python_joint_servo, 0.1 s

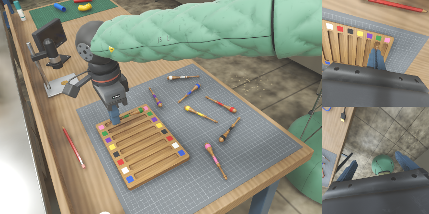R joints 90 23 -64 100 94 -115 78, 724 13 224, 0 0 -100, 0 -100 0, 110. L joints -53 122 40 79 109 -75 56, 836 650 48, 3 4 -100, 71 -71 -1, 2. Torso joints 460. Camera 549 1073 501, 26 -71 -66, -96 -27 -9
right.servo_j([1.566, 0.399, -1.117, 1.742, 1.639, -2.014, 1.355])
right.gripper.move(0.110)
left.servo_j([-0.930, 2.123, 0.694, 1.381, 1.905, -1.312, 0.973])
left.gripper.move(0.002)
torso.move(0.460)

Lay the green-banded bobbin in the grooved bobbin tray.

right.servo_j([1.566, 0.399, -1.117, 1.741, 1.639, -2.014, 1.354])
left.servo_j([-0.932, 2.125, 0.692, 1.382, 1.902, -1.306, 0.981])
left.gripper.move(0.000)
